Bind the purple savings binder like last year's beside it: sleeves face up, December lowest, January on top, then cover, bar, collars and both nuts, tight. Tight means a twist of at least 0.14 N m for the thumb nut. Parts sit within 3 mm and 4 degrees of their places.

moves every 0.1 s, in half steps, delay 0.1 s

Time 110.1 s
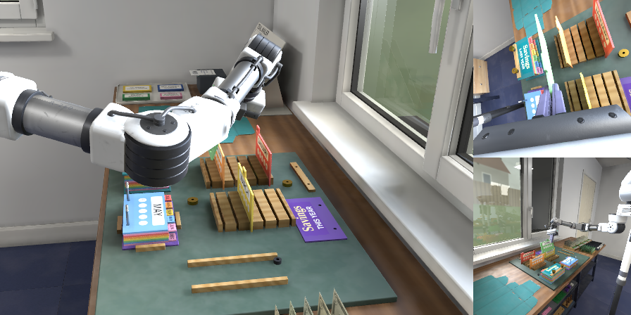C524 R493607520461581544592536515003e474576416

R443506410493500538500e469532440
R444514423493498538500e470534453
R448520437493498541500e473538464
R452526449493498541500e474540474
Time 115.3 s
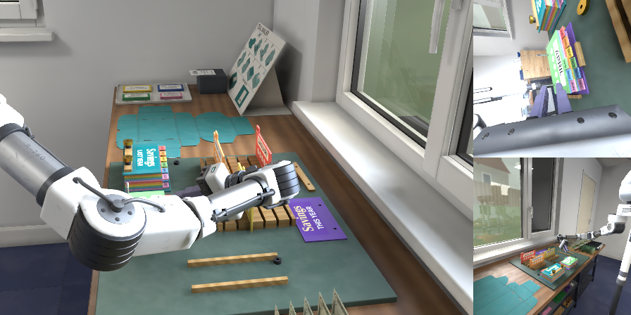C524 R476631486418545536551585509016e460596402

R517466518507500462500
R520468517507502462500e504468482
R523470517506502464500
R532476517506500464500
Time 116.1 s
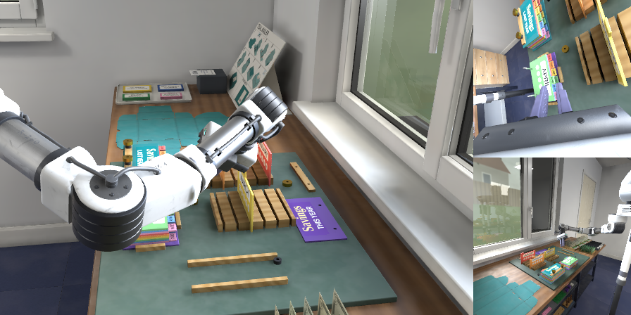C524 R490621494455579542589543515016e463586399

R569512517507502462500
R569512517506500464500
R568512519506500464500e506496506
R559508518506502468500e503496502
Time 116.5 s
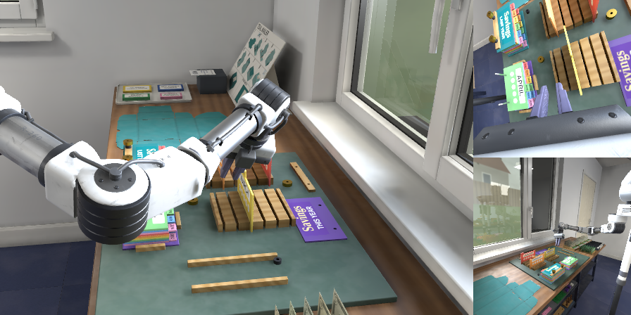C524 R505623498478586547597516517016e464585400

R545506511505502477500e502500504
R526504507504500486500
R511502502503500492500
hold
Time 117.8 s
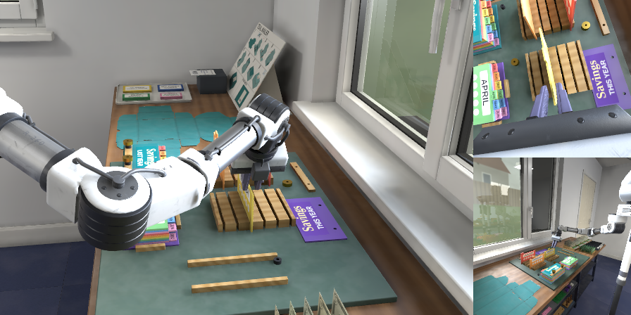C524 R514634500492587549599500517016e463590401

R498532499
R500516500
hold
hold
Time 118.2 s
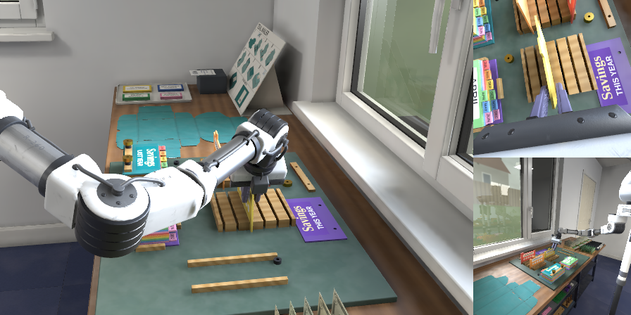C524 R513638500492587549599500517016e462592401

R500500500498500499484
hold
hold
hold
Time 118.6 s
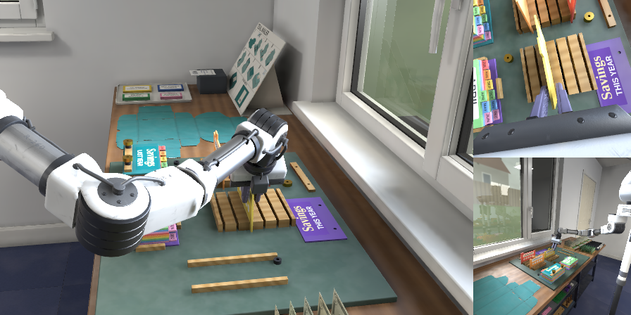C524 R513639500493587548599499517011e462591401

hold
hold
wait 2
R500474500
R500446500
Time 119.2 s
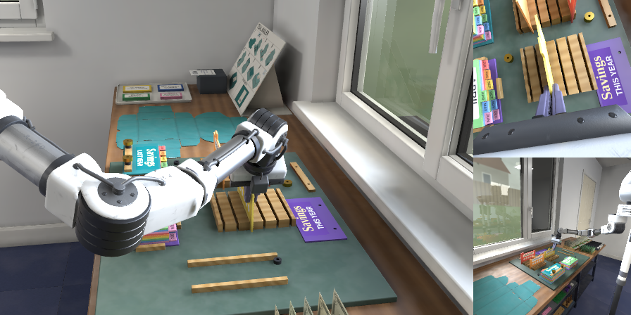C524 R513638500492587548599499517003e463591401

R500420500e511460493
R497404498501500503500e515452495
R478412491499500513500e512458496
R458430483496500526500e506470494
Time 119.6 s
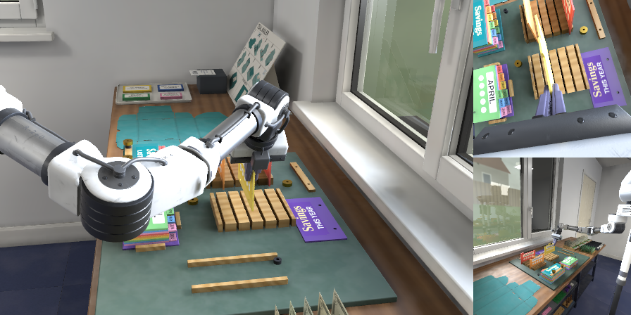C524 R513620500491587548599501516003e465582400

R446454478496500533500e501482494
R440472475496500537500e498490492
R439482473494500539500
R440484475493498538500
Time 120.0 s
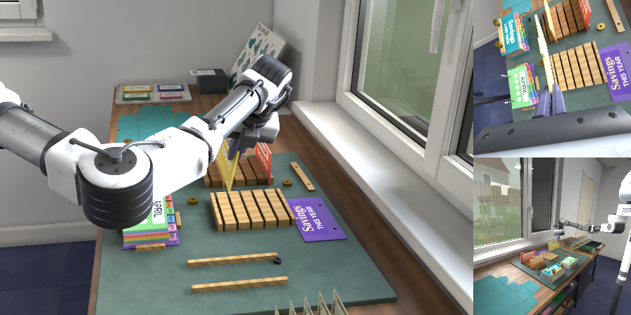C524 R501611495470584545595526515003e465579398

R441488477494498539500
R442494480493500541500
R442504483492500540500e494516499
R446512485493498538500e492518497
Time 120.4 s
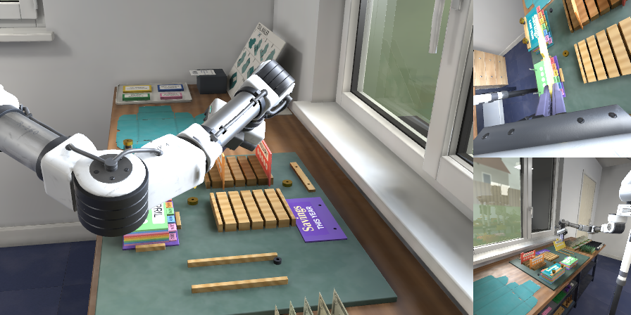C524 R487609491446574541584553514003e463582397

R448520489494498539500
R450528493493500538500
R450532493493500538500
R452532494494498536500
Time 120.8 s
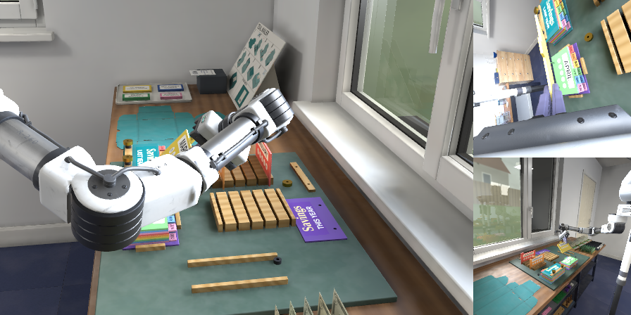C524 R476614488427557538565575510003e460590398

R452532494494498536500e483538504
R454532495493500538500e483536504
R460532496494500536500e482536506
R467536496494500532500
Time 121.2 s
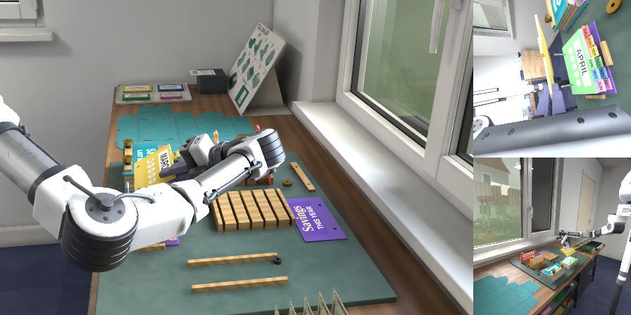C524 R465622487413533535538592506003e457598399

R482536496495500523500
R496534500498500515500
R499522502
R500508500499498502500
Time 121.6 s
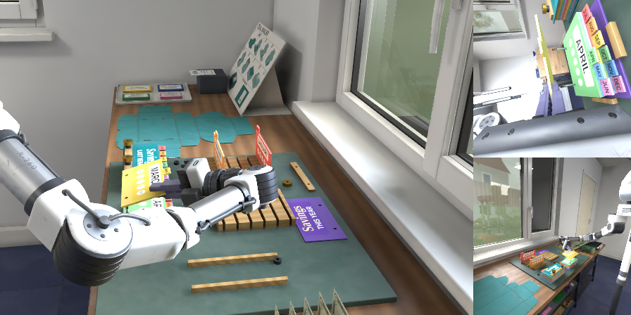C524 R462628487409522535525597504003e455604401

hold
hold
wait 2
R501504503
R501508503
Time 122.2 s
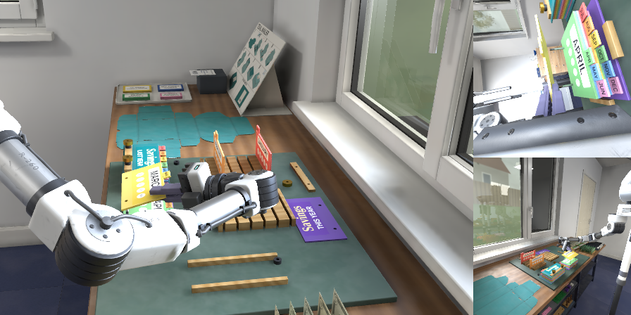C524 R462629487409523534526597504003e455604402

R501510503
R500510500
R500510500
R500510500500502500500
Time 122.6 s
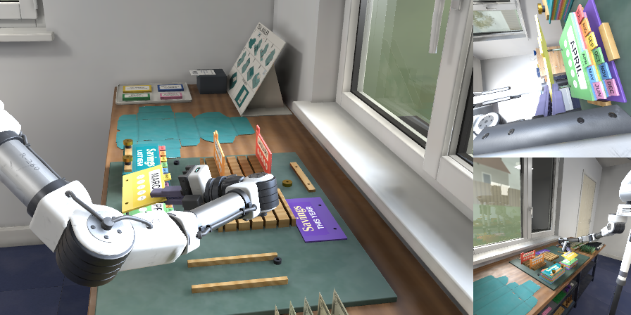C524 R462631487409522534525597504003e455605402

R500510500
R500508500
hold
hold
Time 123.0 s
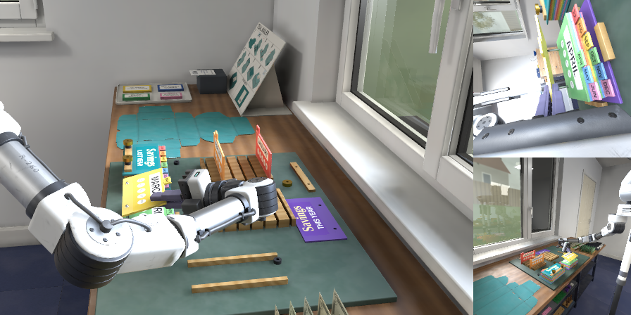C524 R462633487409522534525597504003e454605403

hold
R500516500501500498500e502500501
R500530500e500506504
R500532500501500498500e499510506
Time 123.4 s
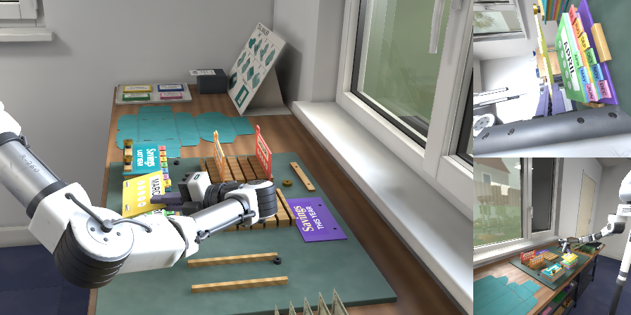C524 R462636487409523534526596504003e454606403

R500528500e497508505
R500516500501500498500
hold
hold
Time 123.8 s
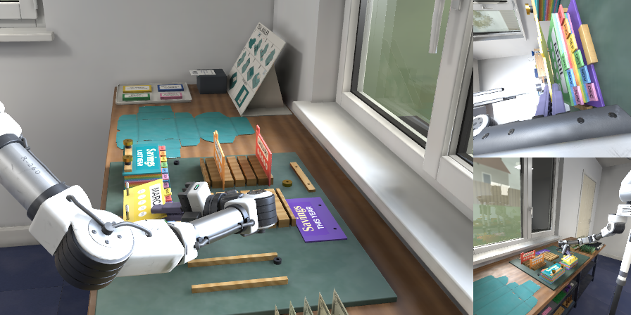C524 R462640487409524534527596505003e454607404

R500500500500500500513
hold
hold
hold
hold
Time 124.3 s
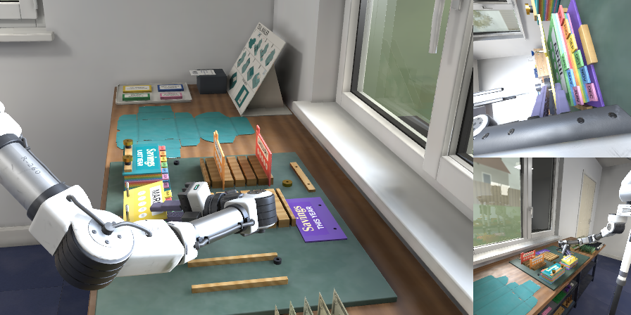C524 R462640487409524534527596505016e454607404

hold
R503500499
R521494492
R542488486501500498500
R551480487501500491500
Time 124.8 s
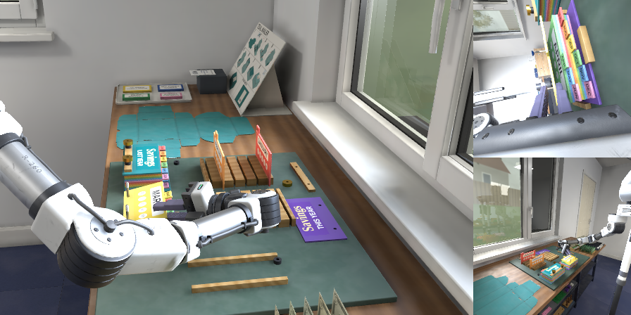C524 R467638485409524535527596505016e456606405

R547474492502500482500
R537470502505500473500e516464489
R524468510507502467500e510464480
R517466515506502464500e505466477
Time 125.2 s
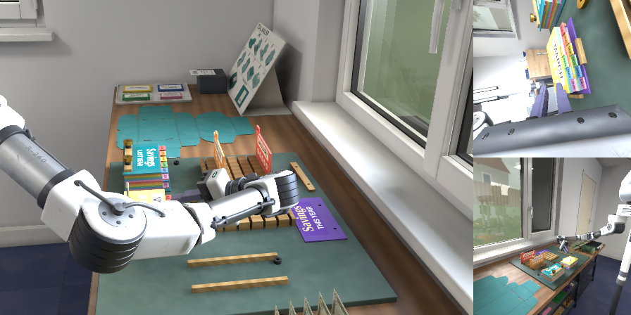C524 R475632485415539536545589508016e460598403

R515466517506500464500
R515466517506500464500
R517468518507500462500
R520468522507500462500
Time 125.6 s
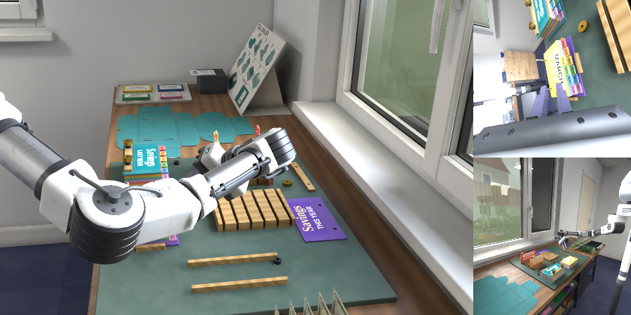C524 R479625489430560538568572512016e460592400

R520472532506502464500e510470492
R522480552506502464500
R525490570506500464500
R528502588507500467500
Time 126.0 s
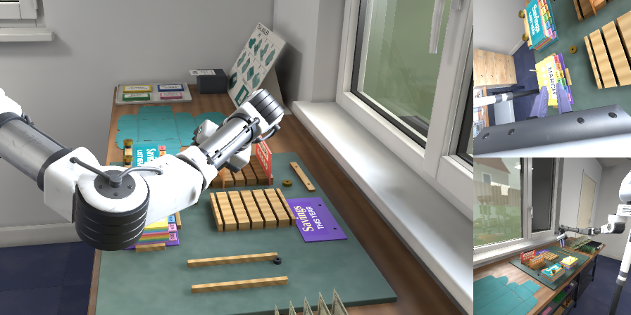C524 R484620500449575541585550515016e464587402

R527508600507502469500e533486556
R527510604506502471500e533484561
R526512606505502470500e531486567
R528512607505502470500e529488570
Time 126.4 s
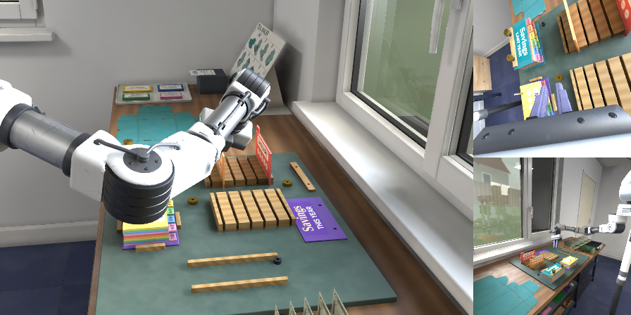C524 R490622522467583545594528516016e471584415

R529512605506502471500e525488570
R527512600506502471500e520488569
R524510593505502473500e517488567
R518508573504502479500e511492554
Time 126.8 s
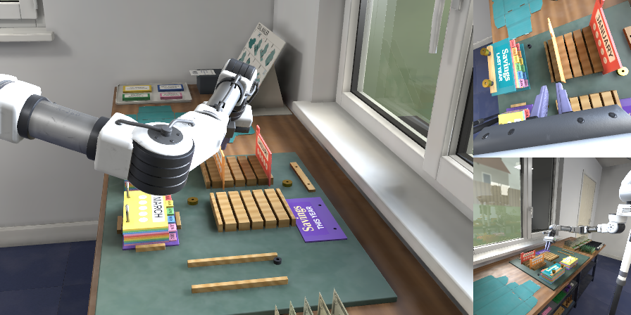C524 R496624544486586548598507517016e476581431

R514506549504500486500e507492535
R510504522503500492500e502496515
hold
hold
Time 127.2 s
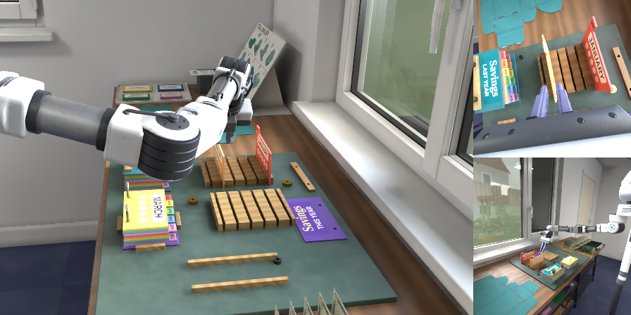C524 R498625551492586550599500517016e477580436

R498500499
hold
R500500500
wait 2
R500516500
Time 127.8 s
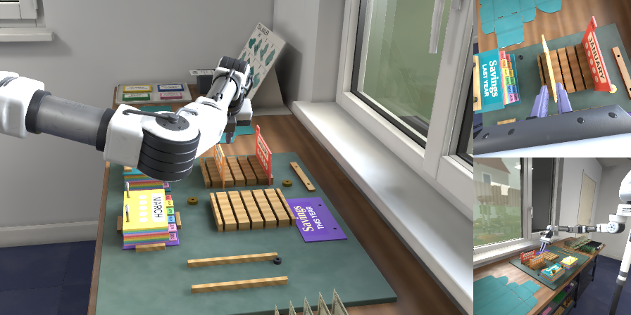C524 R497625551492586550599500517016e477580436

R499534502
R499548502498502499500
R499552502
R499544502
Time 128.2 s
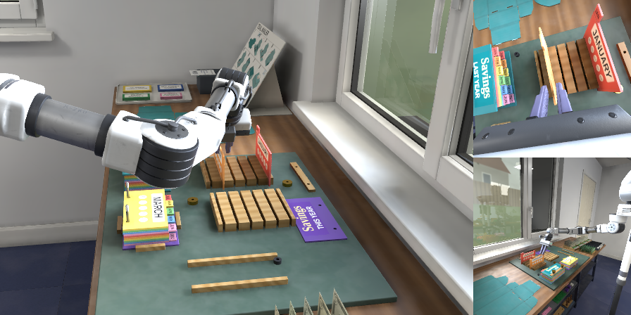C524 R497634551492587549599500516016e476585436

R500530500
R500514500
hold
R500500500
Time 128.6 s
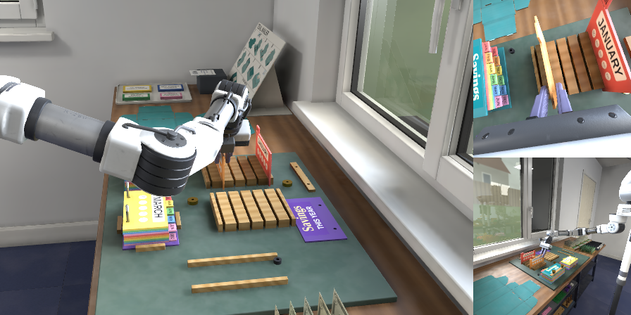C524 R497638551492587549599499516016e475587436

R500500500501500498483
hold
hold
hold
hold
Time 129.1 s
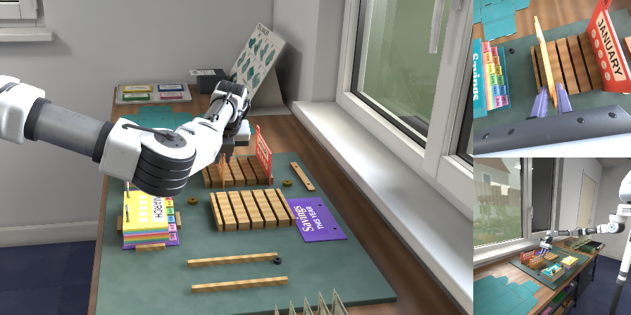C524 R497638551493587550599499516010e475587436

hold
hold
hold
R500478500e507480500
R502452501
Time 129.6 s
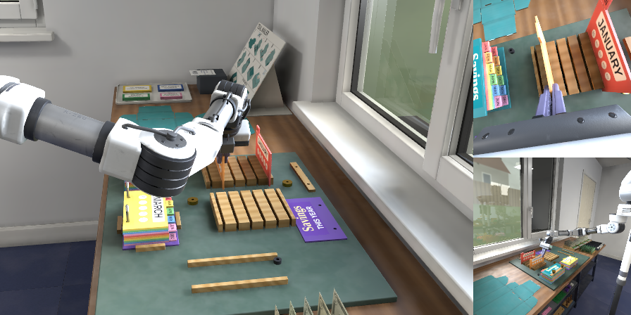C524 R497638551493587549599499516003e475586436

R503426499
R500412496499500502500
R492414476497500508500e510458485
R485426453497500517500e504466467
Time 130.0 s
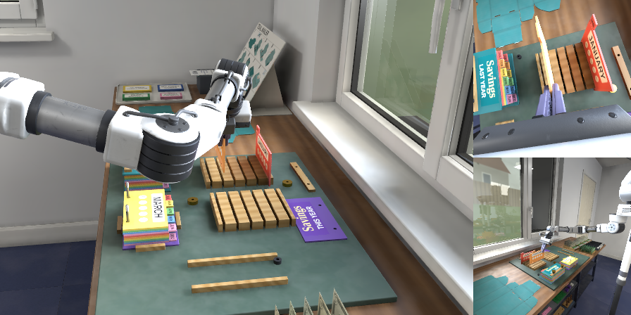C524 R497621550492587549599500516003e478577435

R480450426496500526500
R476472407496498533500
R473482400496498537500
R471484399493498538500e480514438
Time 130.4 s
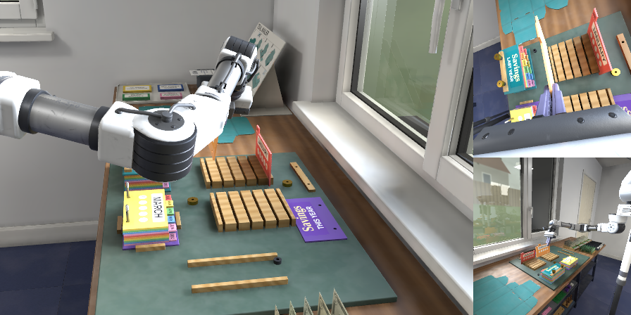C524 R492611533475585546597520516003e475578422

R469486403493498538500e479510440
R468488407494500536500e476516445
R469496417494500536500e475522454
R467504428494498536500e477524462
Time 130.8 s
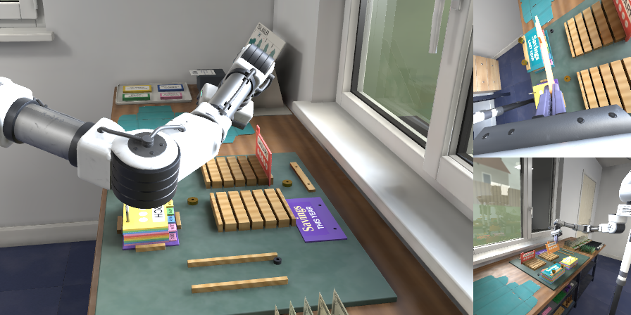C524 R486608513453577543588546514003e470581410

R463512439494498536500
R462520448494498536500
R460526458494498536500
R458530465494500536500
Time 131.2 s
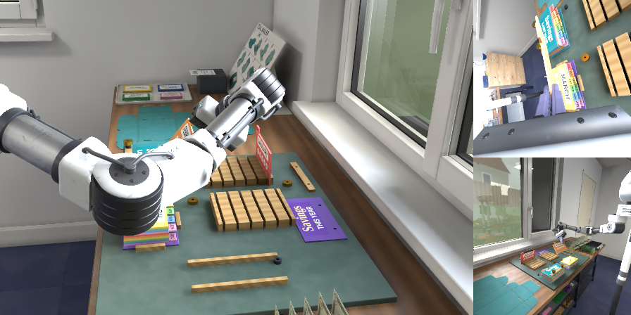C524 R478611500433563539572568512003e465589404

R459530467494500536500e475536487
R460530466494498536500e477532488
R460530466492498535500
R462530467493498533500
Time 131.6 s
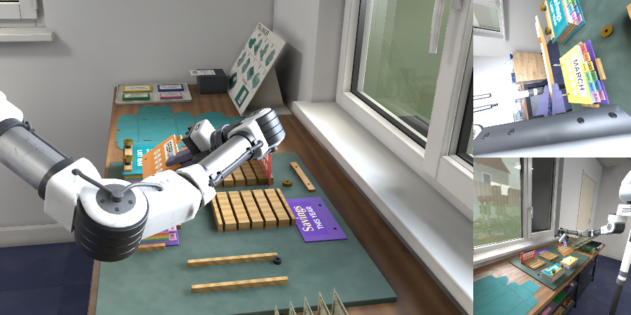C524 R468618493418544536551586509003e459597401

R469532474494500532500
R477534481495500527500
R489536488496500521500
R496532495498500515500
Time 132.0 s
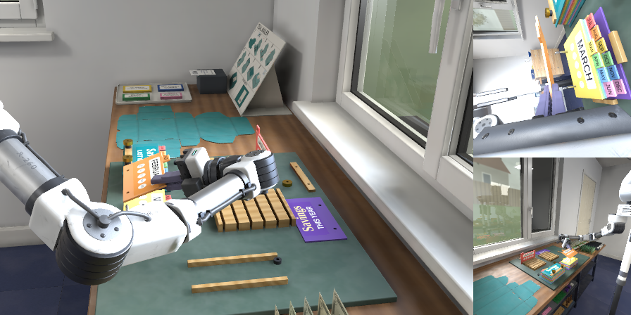C524 R462625487410527535530595505003e454604401

R498518499
R500506500
hold
hold
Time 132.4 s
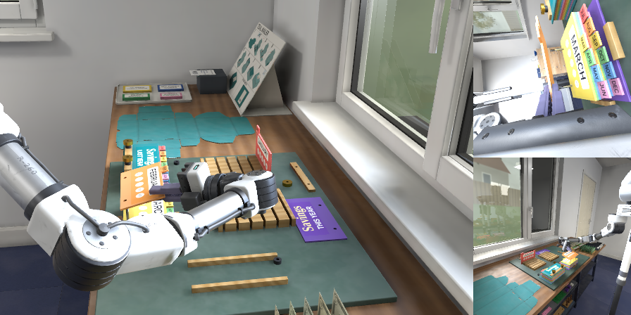C524 R462629487409523535526597504003e454606402

hold
R502500501
R503504502e505494503
R504508500
R503510499
R502510501
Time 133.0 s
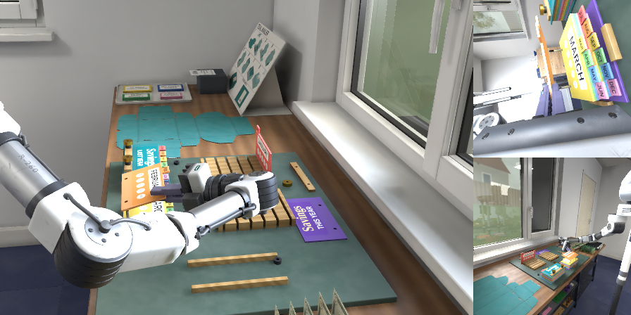C524 R463630487409523535526597504003e454605402

R500510500
R500510500
R500510500
hold
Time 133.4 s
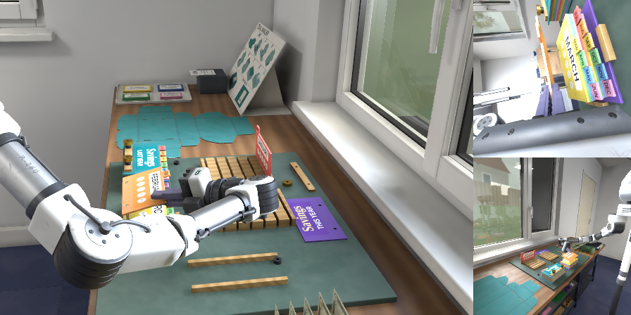C524 R463632487409523535526597504003e454606403

R500502500
hold
hold
R500514500
R500528500
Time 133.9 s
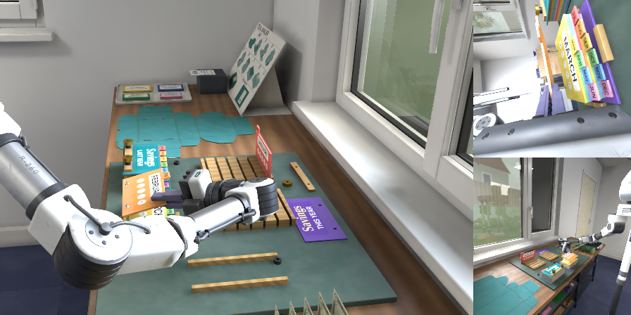C524 R463633487409523535526597504003e454607403

R500530500501500498500
R500522500
R500512500
hold
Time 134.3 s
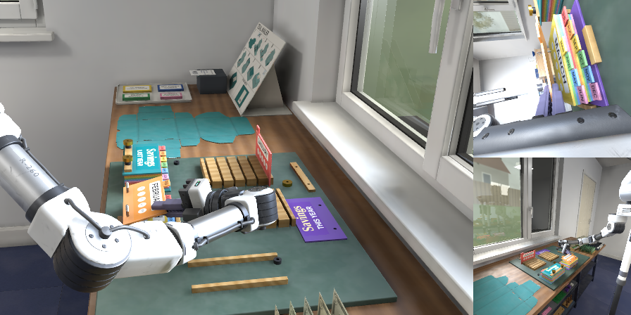C524 R463639487409523535526596505003e453609405

hold
hold
R500500500500500500513
hold
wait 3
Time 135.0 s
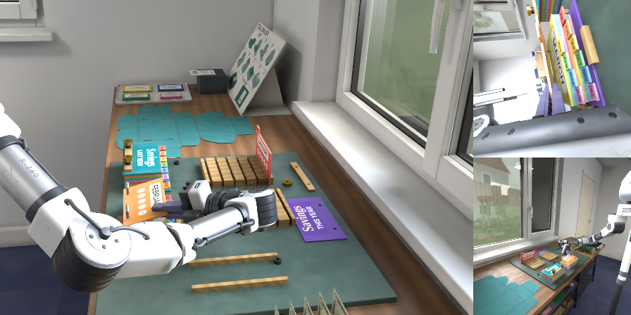C524 R463639487409523535526596505011e453609405

hold
R512496496
R533492488e518482504
R547484485501500494500e531462503
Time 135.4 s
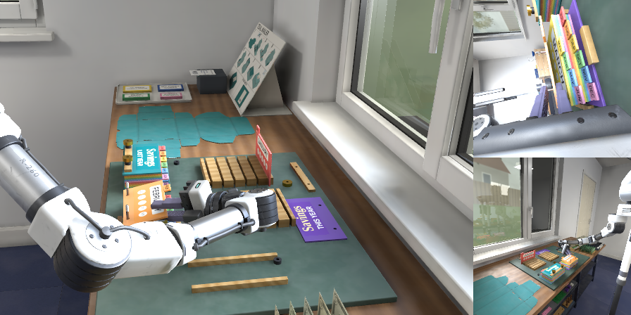C524 R465638486409523535526596505016e455607405

R551476490502500485500e535444496
R543470499503500476500e526444488
R528468508506500468500e515458483
R518468513506500464500
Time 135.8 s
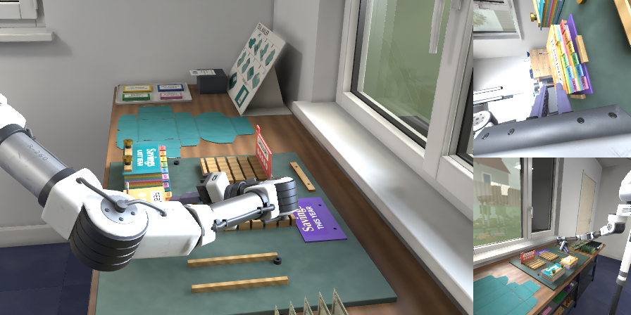C524 R475633485413535535539592507016e461596403

R515468517507502462500
R517468518507502462500
R515468517507500462500
R521468520507500462500e505466484
